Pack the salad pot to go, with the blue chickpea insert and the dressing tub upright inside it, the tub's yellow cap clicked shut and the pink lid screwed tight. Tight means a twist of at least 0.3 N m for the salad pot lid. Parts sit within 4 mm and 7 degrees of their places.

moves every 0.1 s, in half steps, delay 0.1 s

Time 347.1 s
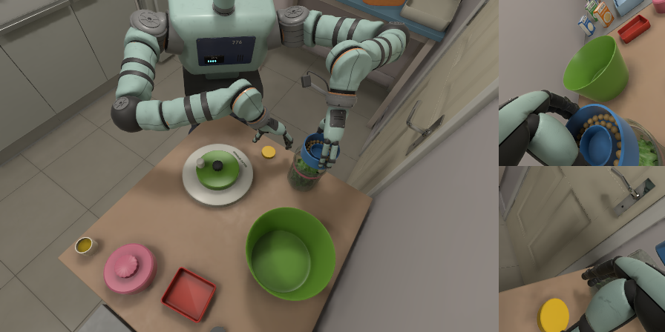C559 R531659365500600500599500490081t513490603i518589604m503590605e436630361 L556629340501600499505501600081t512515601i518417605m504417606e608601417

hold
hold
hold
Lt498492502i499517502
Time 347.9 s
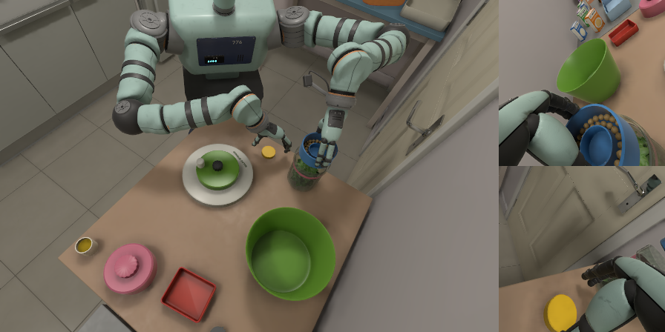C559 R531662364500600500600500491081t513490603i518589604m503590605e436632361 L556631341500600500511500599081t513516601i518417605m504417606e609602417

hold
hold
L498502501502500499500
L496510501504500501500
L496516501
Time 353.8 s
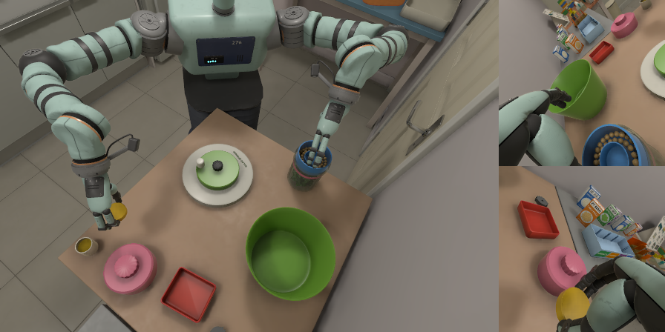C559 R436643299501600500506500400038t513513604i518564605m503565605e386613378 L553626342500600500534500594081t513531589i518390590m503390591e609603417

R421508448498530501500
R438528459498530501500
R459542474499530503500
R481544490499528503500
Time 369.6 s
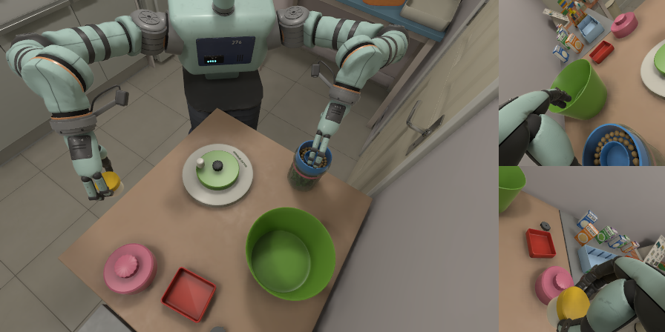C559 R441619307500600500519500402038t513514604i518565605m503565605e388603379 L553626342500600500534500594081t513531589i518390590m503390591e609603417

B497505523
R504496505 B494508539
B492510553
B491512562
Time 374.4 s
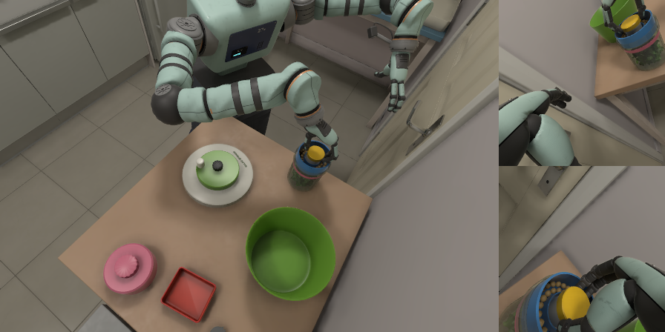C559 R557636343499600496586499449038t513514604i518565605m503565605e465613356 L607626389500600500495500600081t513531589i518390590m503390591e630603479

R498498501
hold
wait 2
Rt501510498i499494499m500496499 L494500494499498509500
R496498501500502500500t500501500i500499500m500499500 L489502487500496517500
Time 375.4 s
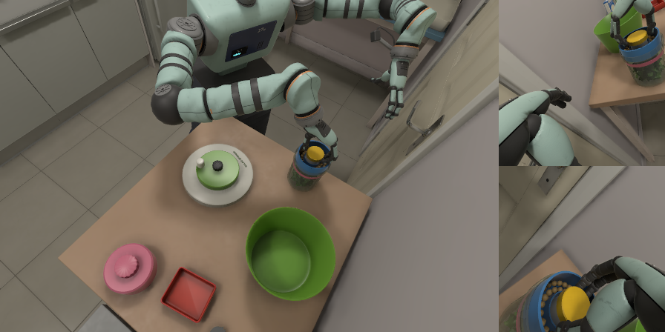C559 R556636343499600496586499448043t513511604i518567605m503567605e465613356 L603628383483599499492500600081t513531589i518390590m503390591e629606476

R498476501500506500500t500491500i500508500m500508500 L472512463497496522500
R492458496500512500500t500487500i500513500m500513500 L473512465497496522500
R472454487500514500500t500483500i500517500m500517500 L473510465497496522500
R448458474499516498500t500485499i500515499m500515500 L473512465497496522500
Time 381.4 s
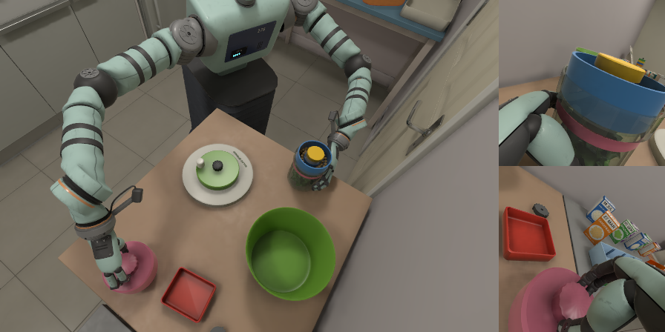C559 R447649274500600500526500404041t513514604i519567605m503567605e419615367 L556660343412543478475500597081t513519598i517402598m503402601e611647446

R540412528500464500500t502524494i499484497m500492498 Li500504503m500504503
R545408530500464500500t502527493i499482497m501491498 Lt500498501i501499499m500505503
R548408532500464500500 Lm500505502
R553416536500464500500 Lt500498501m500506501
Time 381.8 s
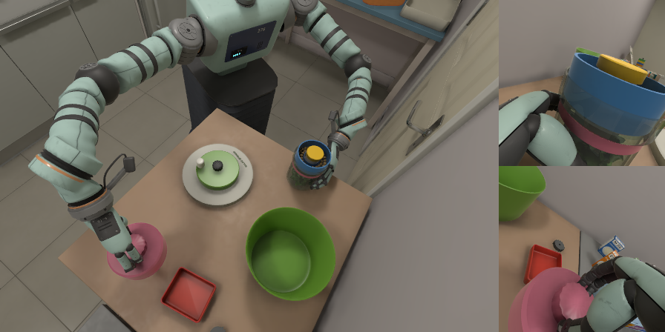C559 R456631280499600500552500414041t513514604i518567605m503567605e422610366 L556660343412543478475500597081t513516600i518404600m503408604e611647446

R564428541500466500500 Lt500497502m500505501
R575448547500466500500 Lt500497502m500499500
R581470554502464499500 Lm500501500
R586486556501464497500 Lt501491502i499506502m500505500
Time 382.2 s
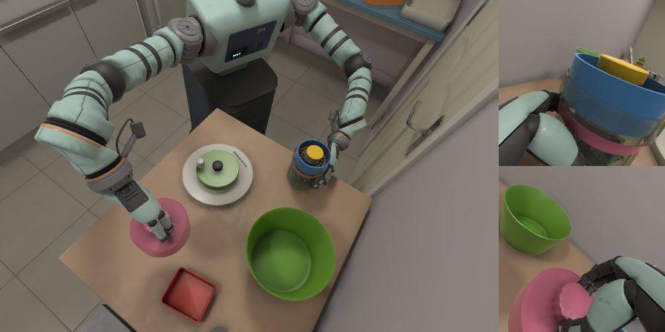C559 R470618289499600499573500431041t513514604i518567605m504567605e427606364 L556660343412542478475500597081t512515601i518402599m504410605e611647446

R589494557499464498500e514504491 Lt501482503i499512504m500511501
R591498557500464500500e523502487 Lt501475504i499516505m500513502
R591498557502464499500e532506484 Lm500513501
R591498557502466499500e538508482 Lm500514501
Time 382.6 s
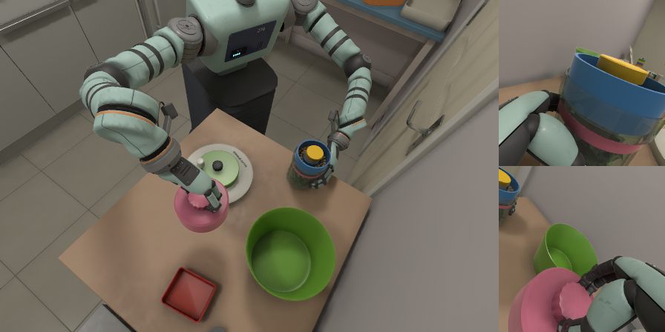C559 R490617301499600499589500454041t513514604i518567605m504567605e430607363 L556660343412543477475500597081t512509602i517410602m503411605e611647446

R589498557502466499500e539504484
R589498557501464497500e546506481
R588498555501464497500
R588496555502464499500
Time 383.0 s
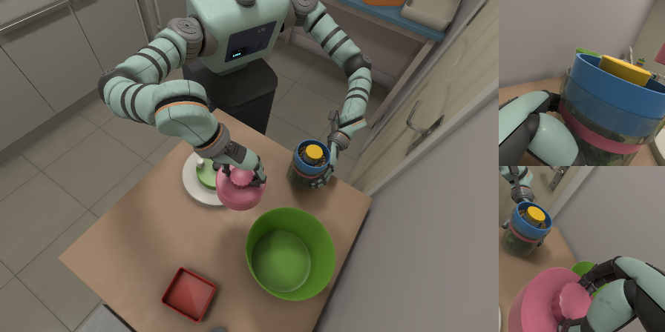C559 R509617314500600500598500480041t513514604i518567605m504567605e438608360 L556660343412542477475500597081t513510603i517410602m504411605e611647446

R588498555500464500500
R589498557499464498500
R588496555500466500500
R588496555502466499500
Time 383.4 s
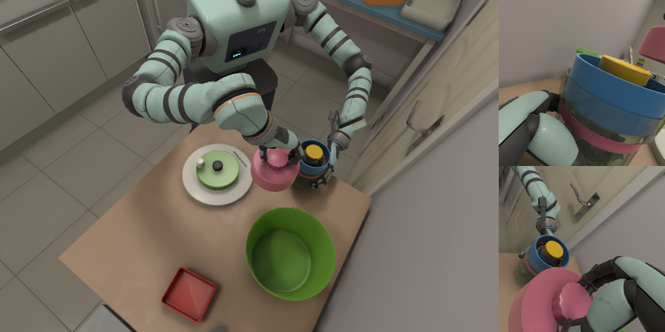C559 R529617326500600500600500507041t513514604i518567605m504567605e451609357 L556660343412542477475500597081t513510603i517410602m504411605e611647446

R589498557502464499500
R583498553499464498500
R572498546499466498500
R557500539500466500500 Lt500480502i500511503m500516501
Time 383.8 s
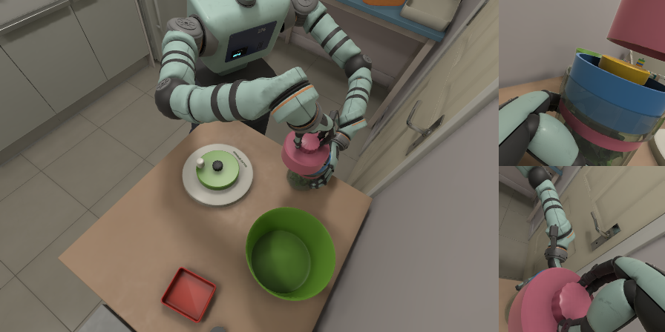C559 R548617337500600500594500534041t513514604i518567605m504567605e468608357 L556660343412542477475500597081t513509603i517409602m503410605e611647446

R543504529500468500500
R526506518499478498500
R508502510499490498500 Lt499482502i500512503m500517501
hold
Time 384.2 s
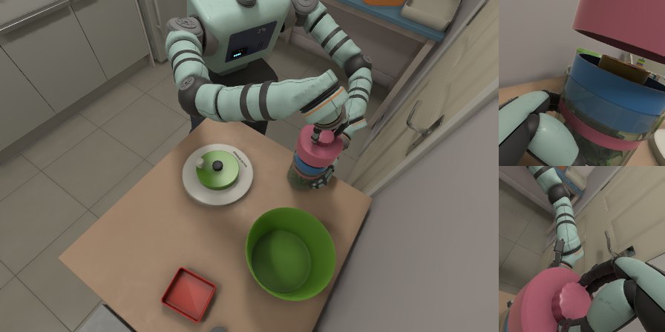C559 R556619343500600500586500552041t513514604i518567605m504567605e480608359 L556660343412542477475500597081t513508604i518408601m503409605e611647446

hold
Rt503526493
R499496503
hold
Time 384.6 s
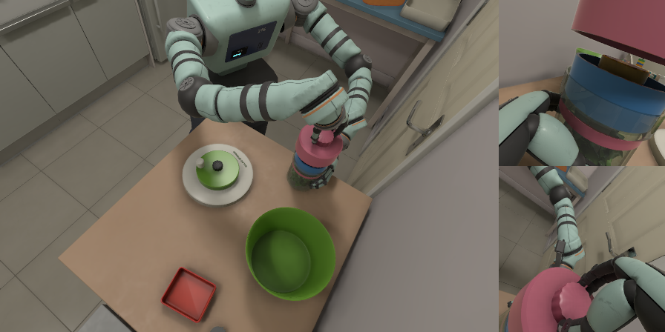C559 R556619343500600500585500552041t513514604i518567605m504567605e480608359 L556660343412542477475500597081t513508603i518408601m503409605e611647446

R496502501
R494510500498500501500 Lt498483502m500518502
R496516499
R498524501
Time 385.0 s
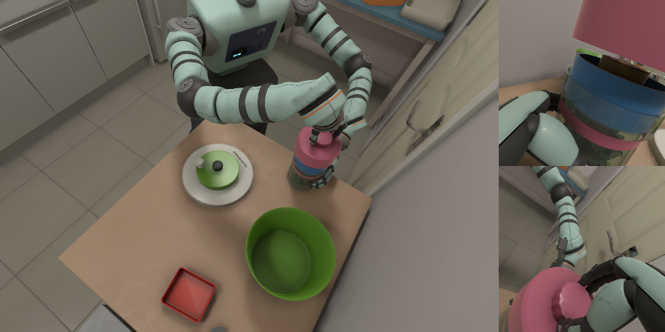C559 R555621342500600499585501552041t513514604i518567605m504567605e480609358 L556660343412542477475500597081t513508603i518408601m503409605e611647446

R499528503
R498528505
R498522505
R499514503
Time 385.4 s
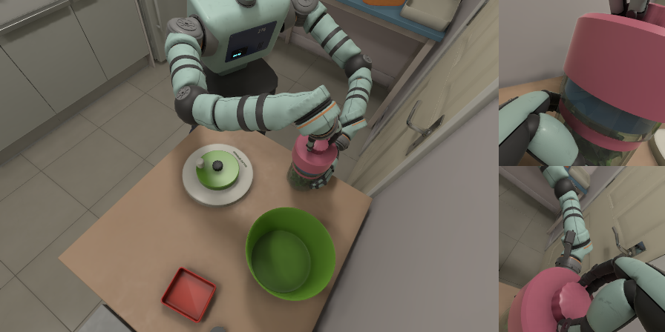C559 R555627342500600499585501552041t513514604i518567605m504567605e478613357 L556660343412542477475500597081t512508603i518408601m504409605e611647446

hold
hold
hold
R499498504500520500500
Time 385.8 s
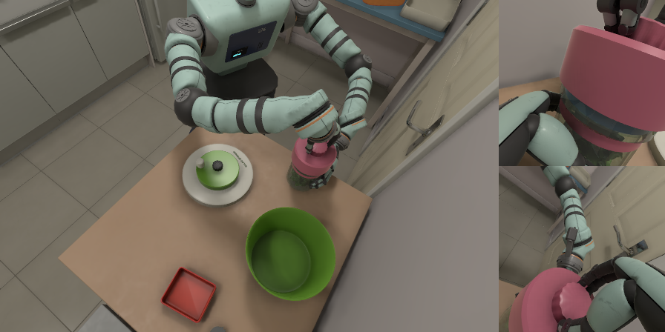C559 R555629342500600499585501552041t513514604i518567605m504567605e477615357 L556660343412542477475500597081t512508603i518408601m504409605e611647446

R499500504500542500500
R497500503500562500500
R497498503501576502500 Lt500484502i499513503m500519501
R498498505501588502500
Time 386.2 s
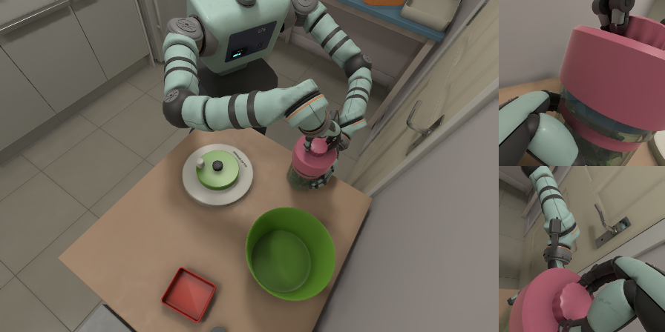C559 R555629342499600499598501519041t511514604i519567605m504567605e471615356 L556660343412542478475500597081t512508603i518408601m504409605e611647446

R498500505498598501500
R498500505498600501500t506526493i498482497m500490498
R498498505500600500500
R498500505500602500500
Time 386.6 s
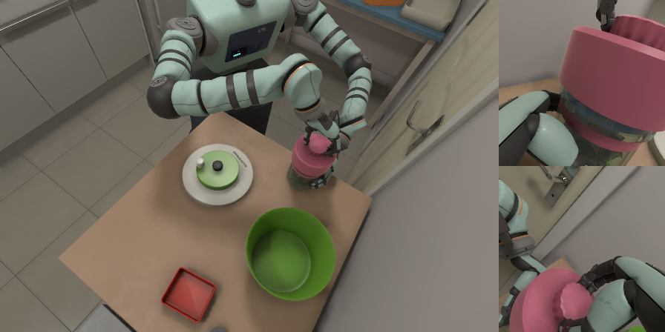C559 R555629343499600500586501449041t512514604i518568605m503567605e464608356 L556660343412542478475500597081t512508603i518409601m504409605e611647446

R499500504498602501500
R499498504498602501500
R499498504498600501500
R499498504499594503500t501525493
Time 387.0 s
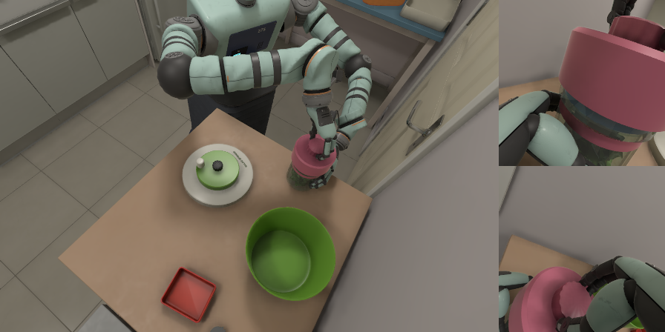C559 R555629343500600501527501404041t515514604i517568605m503567605e472595360 L556660343412542478475500597081t512508603i518409601m504409605e611647446

R499498504499588503500
R501496504498572501500
R499496504498556501500
R497496503498532501500
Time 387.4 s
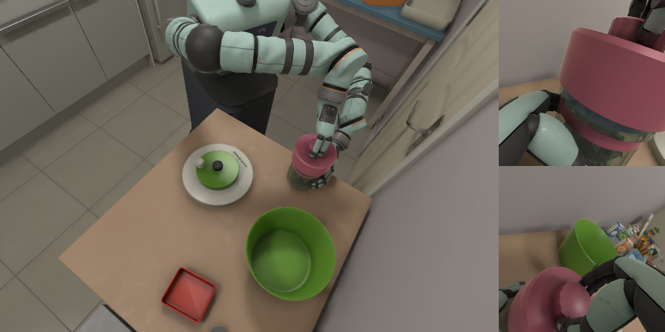C559 R555629343500600501469501405040t515514604i517568605m503567605e486584369 L556660343412542478475500597081t513508603i518409601m504409605e611647446

Lt500485502i500513504
R497496503500502500500
Rt500525493
Rt499519496i499485498m501493498 Lt500481502i499517503m499520501
Rt500507499i500495499m500497499 Lt500477502i499519504m499522501
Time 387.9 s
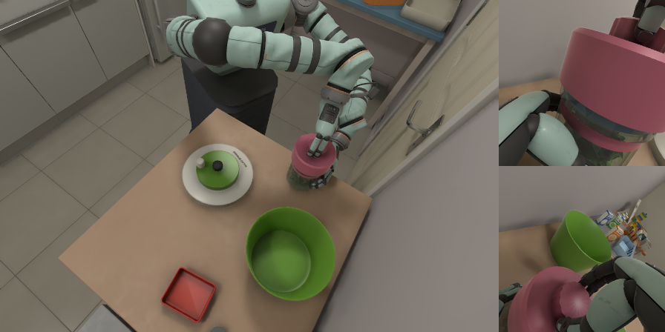C559 R555629343500600501460500408041t514514604i517568605m503567605e490582372 L556660343412542477475500597081t513509603i518409602m504410605e611647446

R499496503t500499500i500501500m500501500
R499496503500498500500t500499500i500501500m500501500 Lt500476502
Rt500498500i500502500m500502500
Rt500498500i500502500m500502500
R497494503500496500500t500493500i500505500m500505500
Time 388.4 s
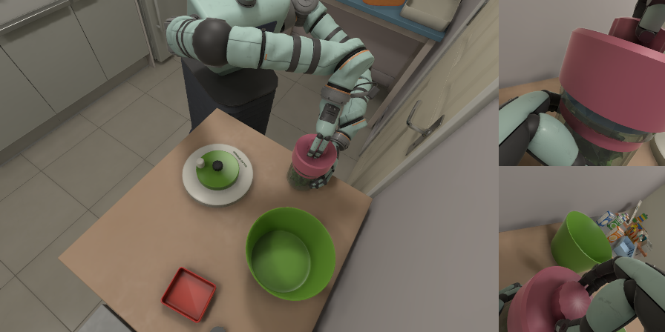C559 R555629343499600501461500408046t515512604i518571605m503569605e490583372 L556660343412542477475500597081t513509603i518409602m503410605e611647446

R498494501500480500500t499490500i500508500m500507500
R498496501500460500500t499492500i500506500m501505500
R496498501500440500500t498496500i500502500
R496498499501426497500i500498500
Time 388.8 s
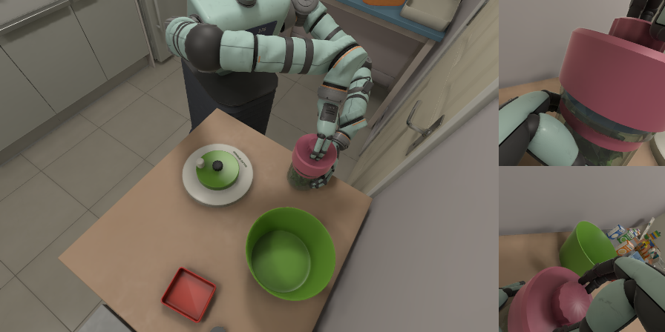C559 R555629343499600500482500402061t514503604i518578605m503575605e486584369 L556660343412542477475500597081t513509603i517409602m503410605e611647446

R497498499501414497500
R498498501502406499500
R498498501502402499500
R498498501502400499500
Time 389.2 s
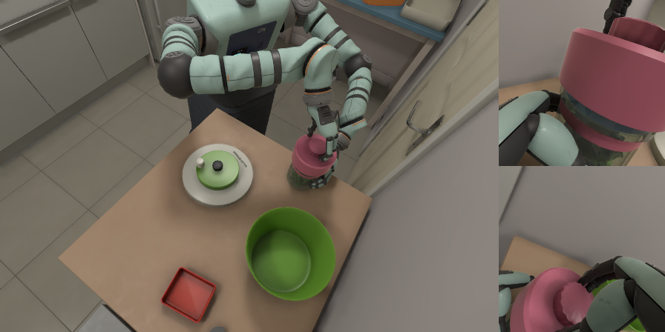C559 R555629343499600501547501412061t513503604i518576605m504575605e472595361 L556660343412542477475500597081t513509603i517409602m503410605e611647446

R498498501502400499500 Lt500477502i500519504
R499498503501400497500
R499500503501402497500
R501500502502402499500
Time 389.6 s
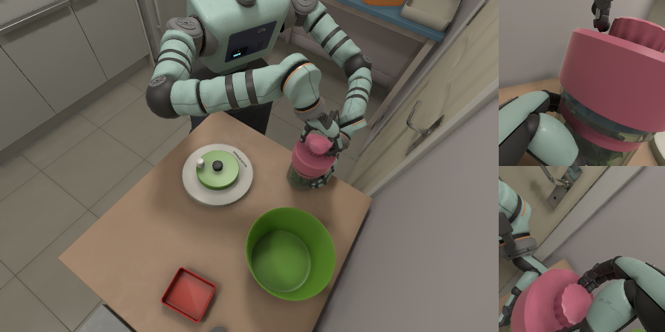C559 R555629343500600500595500468061t513503604i518576605m504575605e464608356 L556660343412542477475500597081t513509603i518409602m503410605e611647446

R501500502502406499500
R501500504500414500500
R499500504499428498500
R499498503499446498500
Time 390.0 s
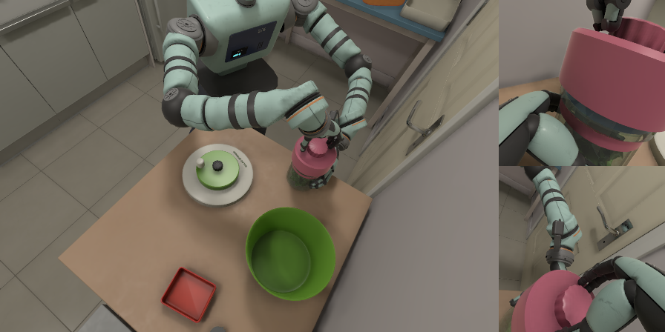C559 R555629343500600500594500535061t513503604i518576605m504575605e471614356 L556660343412542477475500597081t513509603i518409602m503410605e611647446

R499498503500470500500
hold
hold
hold
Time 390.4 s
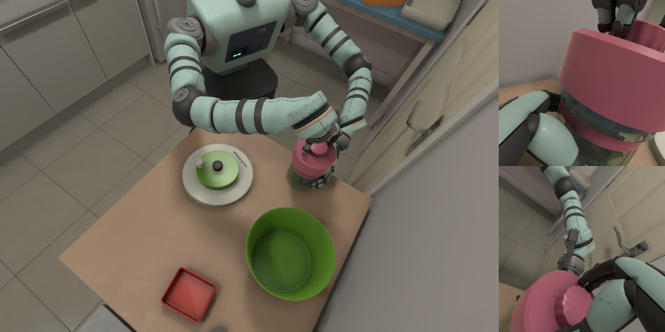C559 R555629343500600500585500552061t513503604i518576605m504575605e476615357 L556660343412542477475500597081t513509603i518409602m503410605e611647446

hold
hold
R496500501 L498496501t499477502i499520504m501523501
hold
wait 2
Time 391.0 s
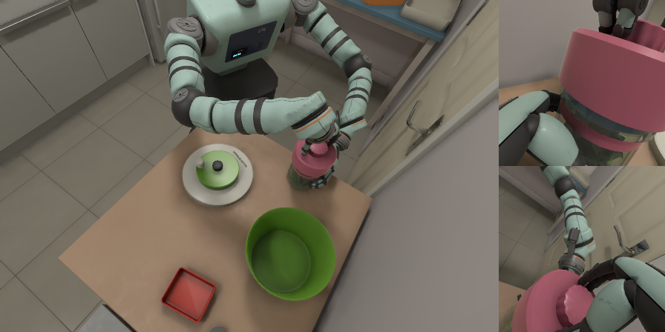C559 R555630343500600500586500552061t513503604i518576605m504575605e476615357 L556660343412542477475500597081t513509603i517409602m504410605e611647446

hold
Rt500506500i500495500m500494500
Rt500511500i500489500m500489500
Rt500512500i500489500m500488500
Rt500511500i500489500m500488500
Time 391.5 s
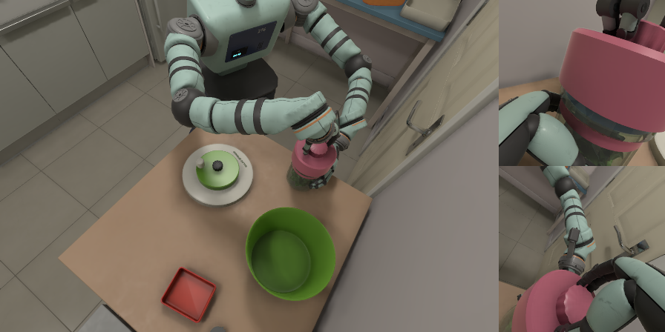C559 R555630343500600500586500552047t513509605i518569606m504568605e476615357 L556660343412542477475500597081t513509603i517409602m504410606e611647446

Rt500498500i500488500m500501500
Rt500505499i500497499m500498499
Rt501518497i499492498m500494498
Rt502530493i499486496m500490497
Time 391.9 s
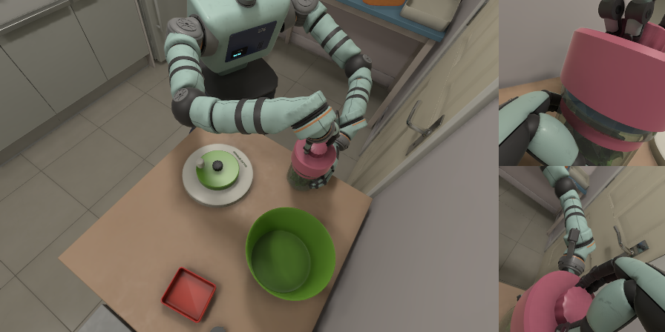C559 R555630343500600500586500552043t513510605i518564606m504567606e476615357 L556660343412542477475500597081t513509603i517409602m504410606e611647446

R499498503500510500500t503530492i499482495m500489497
R499496503500530500500t503531492i499480495m500487497
R499496503498550501500t503527493i499482496m500488497
R499498503498568501500t502522496i499486498m500490498
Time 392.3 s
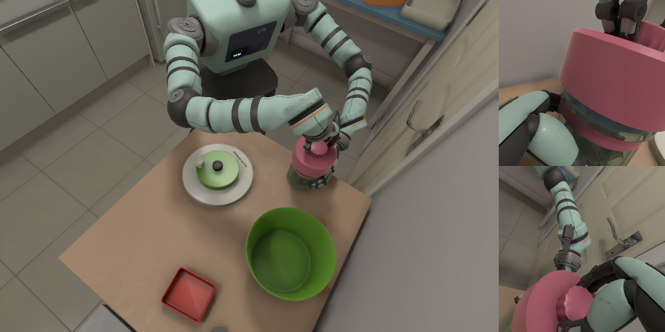C559 R555630343500600500593500538040t512512604i518564605m503566605e474615356 L556660343412542478475500597081t513509603i517409602m504410606e611647446

R498498501500584500500t502525495i500484497m501489498
R498498501500594500500t503528493i500482496m501488497 L499498503
R499498503500598500500t503530492i499480495m501487497e482468504
R499498503500600500500t503530491
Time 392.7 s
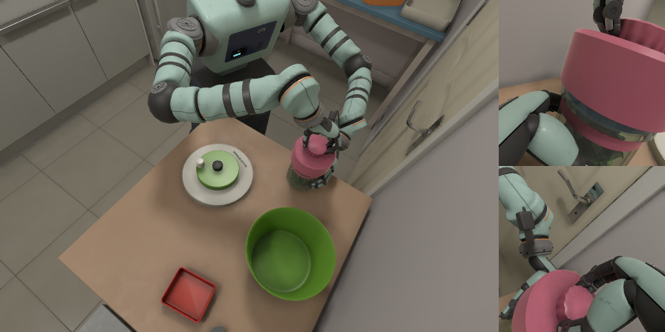C559 R555630343500600500597500475040t513513605i519564606m504567606e464611356 L556660343412543478475500597081t513509603i518409602m504410606e611647446

R500498500498600501500
R500498500499600503500
R499498503499602503500
R499498503498602501500
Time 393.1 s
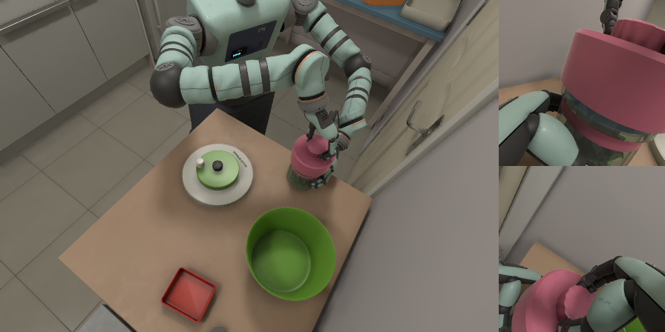C559 R555630343500600501553500415040t513513604i518565605m504567606e467601358 L555660343412543478475500597081t513509603i518409602m504410606e611647446

R499498503498598501500
R499498503499590503500
R497496503499580503500
R497496503498564501500
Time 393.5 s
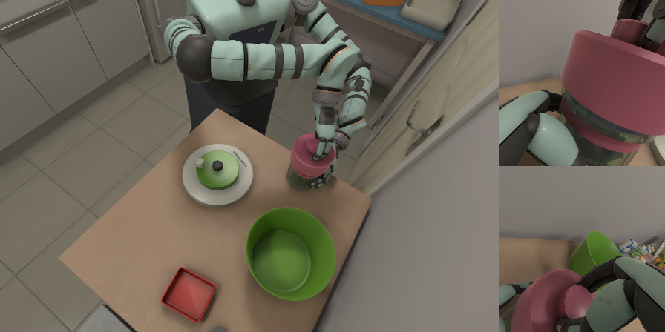C559 R555630343500600500485500401040t514513604i518565605m504567606e481588366 L555660343412542477475501597081t513509603i518410602m505410606e611647446

R497496503498542501500
R497496503500520500500
hold
hold
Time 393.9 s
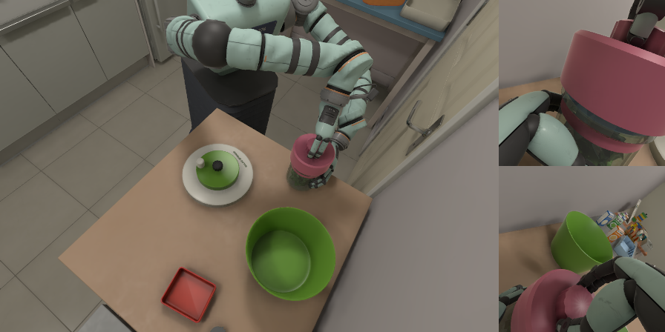C559 R555630342501600500460500409040t514513604i518565606m504567606e489583372 L555660343412542477475501597081t512509603i519410602m505410606e611647446

Rt500529492
R499498503500500500500
hold
Lt501477502m498523501
hold
R497496503t500518496i500487497m500492498
R498496505t500503500i500498500m500498500
R498496505501498502500t500499500i500501500m500501500
R499494504t500499500i499501500m500501500
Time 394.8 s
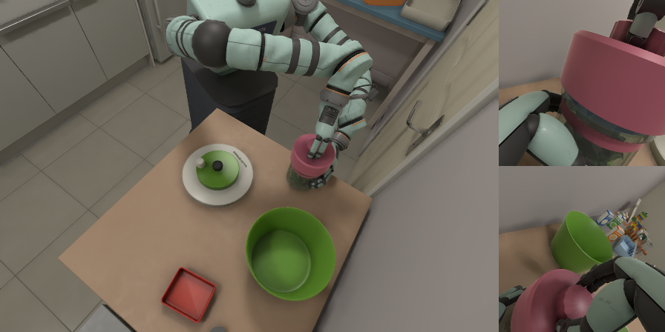C559 R555630342501600500460500409042t514512605i519566606m504568606e489583371 L555660343412542477475501597081t513509603i518410602m504410606e611647446

R499494504501498502500t499498500i499501500m500502500
Rt499498500i499501500m500502500
R497494503500492500500t499492500i499506500m500507500
R497494503500474500500t499491499i499510499m500508499
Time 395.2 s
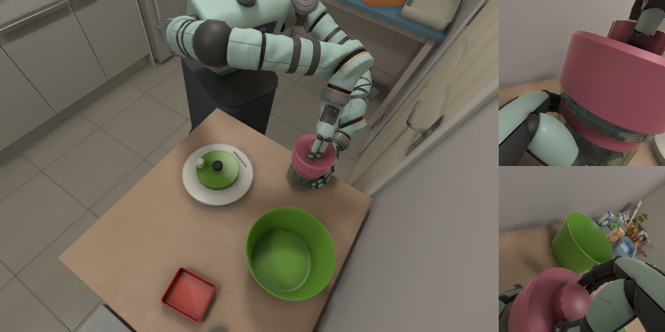C559 R556630343500600500462500408047t514510605i518570606m504570606e490583372 L556660343412542477475501597081t513509603i517409602m503410606e611647446

R497496503500454500500t499493500m500505499
R496498501500436500500t499497500i500503500
R498498501502422499500i500499500
R498498501502410499500t500501500
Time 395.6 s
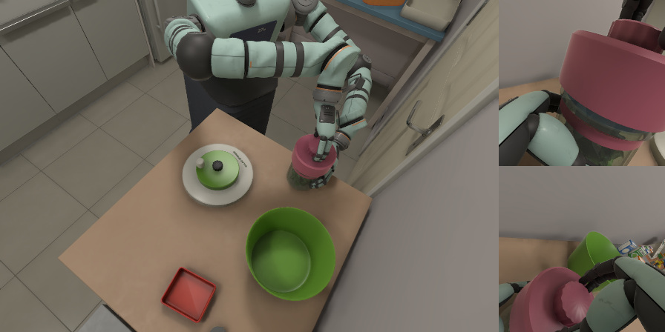C559 R555629343500600500501500400062t513502604i517578605m504576605e482587366 L556660343412542477475500597081t514509603i517409602m503410606e611647446

R498498501502404499500i500498500
R496498501502402499500 Lt498476502m501523501
R496498501502400499500
R498498501502400499500
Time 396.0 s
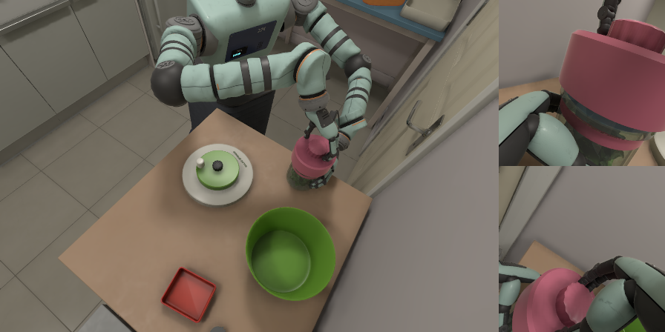C559 R555629343499600500560501420061t513503604i517576605m504576605e468600359 L556660343412542477475500597081t514509603i517409602m503410606e611647446

R500498500502402499500
R501498502502400499500
R499500503502402499500
R499500503501408497500
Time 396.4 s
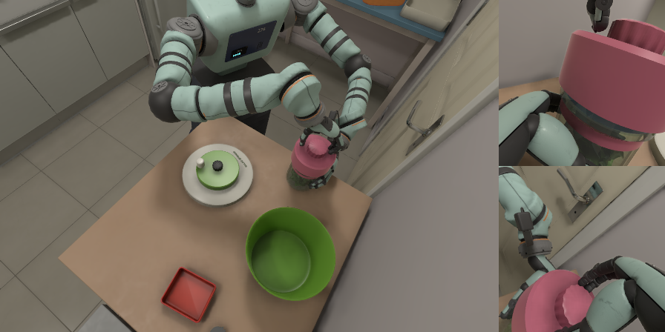C559 R555629343499600500600501492060t513503604i517576605m504576605e465611356 L556660343412543477475500597081t513509603i517409602m504410606e611647446

R499500503499418498500
R499500503500434500500
R501498504500454500500 Lt497476501i500520503
R501498504500478500500
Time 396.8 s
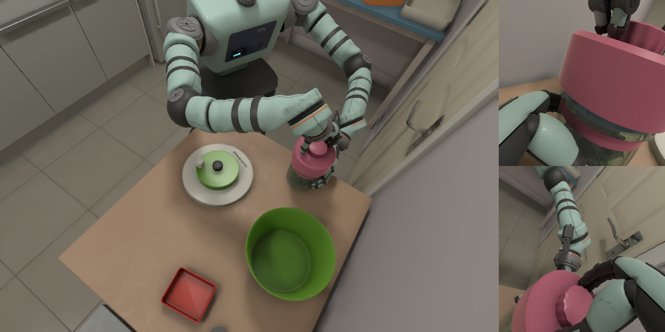C559 R555630343500600501589500547060t513503604i517576605m504576605e474615356 L556660343412542477475500597081t513509603i518409602m504410606e611647446

R499498503498494501500
hold
hold
Rt500505500i500495500m500495500
Rt500510500i500490500m500490500
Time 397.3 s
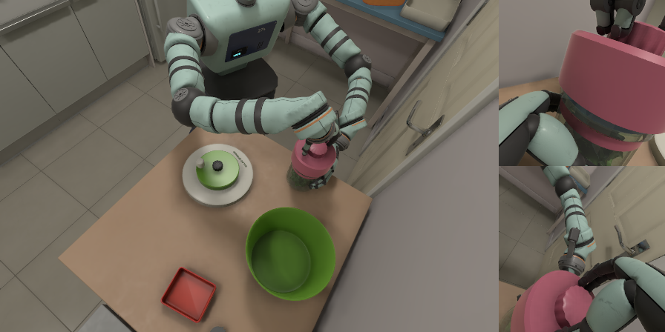C559 R555630343500600500586500552060t513503604i517576605m504576605e476615357 L556660343412543477475500597081t512508603i518409602m504409606e611647446

Rt500512500i500488500m500488500
Rt500511500i500488500m499488500
Rt500499500i500491500m499491500
Rt500508499i500495499m500498499
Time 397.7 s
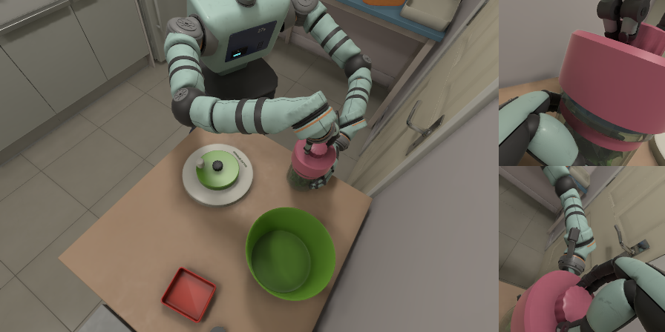C559 R555630343500600500586500552043t513511605i517566605m504567605e476615357 L556660343412542477475500597081t512508603i518409602m504409606e611647446

Rt501521496i500490498m501496498 Lt499477501i499521504m499524500
Rt503533492i500484496m501494498
R496498501500508500500t502530492m500492498
R499498503500526500500t502531491i499480495m500488497
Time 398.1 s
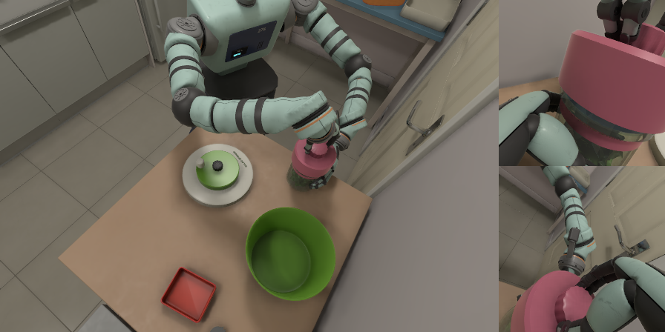C559 R555630343500600500586500552041t513512604i518565605m504566605e476615357 L556660343412543477475500597081t513508603i518409602m504409606e611647446

R499498503500546500500
R499498503500564500500
R501498502500580500500
R500498500498592501500
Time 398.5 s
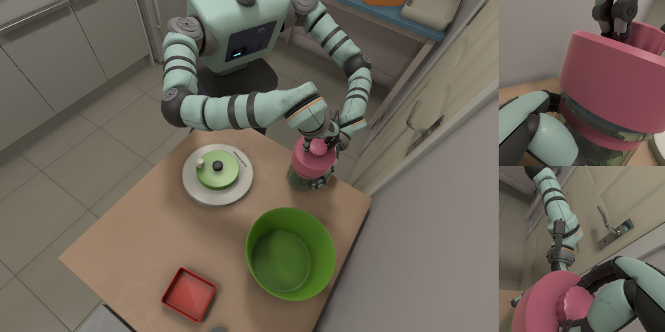C559 R555630343500600500598500522040t512513604i518565605m503566605e469614356 L556660343412542478475500597081t513508603i518409602m503409606e611647446

R498498501498598501500
R498498501500600500500
R498498501500600500500
R499500503499600503500
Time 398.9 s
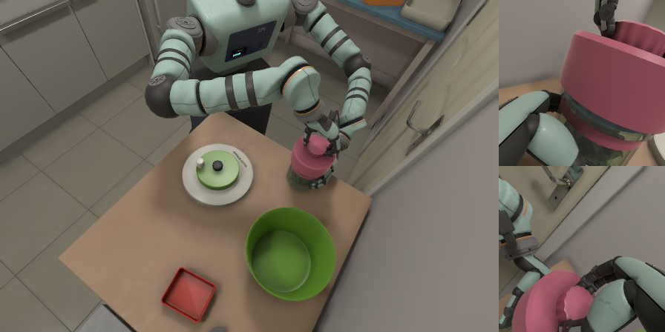C559 R555630343500600500588500452040t512513604i518565605m503566605e463606357 L556660343412542478475500597081t513508604i518409602m503409606e611647446

R499500503499602503500
R498498501498602501500t504529492i499478495m500487497
R498498501498598501500
R499498503499592503500
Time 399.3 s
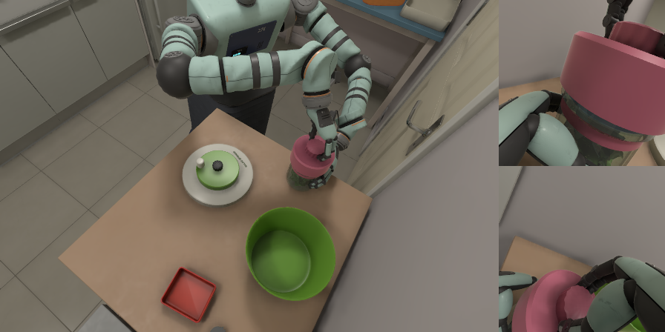C559 R555630343501600500530500405040t512514604i518565605m503567605e473594361 L555660343412542477475501597081t513508603i518409602m504409606e611647446

R497498503499582503500
R497498503499568503500
R497496503499548503500
R497496503500524500500
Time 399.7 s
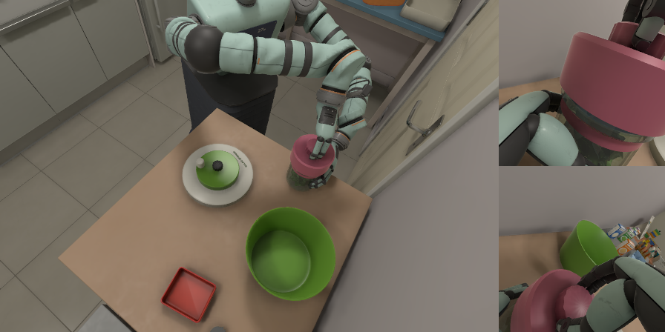C559 R555630342500600500469500405040t514513604i517565605m503566605e487584370 L555660343412542477475501597081t512508603i519409602m504409606e611647446

hold
hold
hold
R499498503500500500500t500530492
